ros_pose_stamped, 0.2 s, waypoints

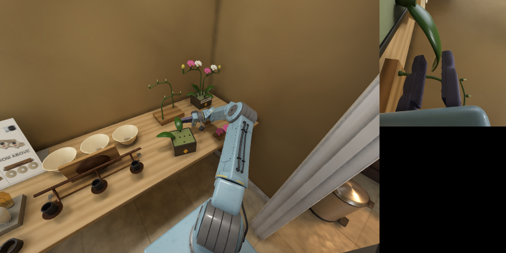R 598 -234 137, 32 95 1, -36 12 92, 20. Camera 9 136 695, 61 -43 -66, -58 -82 0
pose: {position: {x: 0.5976, y: -0.2343, z: 0.1367}, orientation: {x: -0.022, y: 0.705, z: 0.664, w: 0.249}}
gripper: {position: 0.0204}

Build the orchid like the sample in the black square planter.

pose: {position: {x: 0.5901, y: -0.2804, z: 0.1403}, orientation: {x: -0.027, y: 0.750, z: 0.606, w: 0.263}}
gripper: {position: 0.0534}
